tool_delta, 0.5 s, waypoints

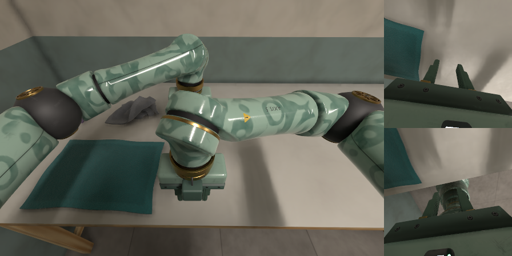R 1 352 148, 1 100 0, 100 -1 0, 42. L -6 351 367, 0 100 0, 100 0 2, 42. Base. Head 0 45. Camera 1300, 0 71 71, 100 0 0

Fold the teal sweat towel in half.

R500500500 B506574501 E500501
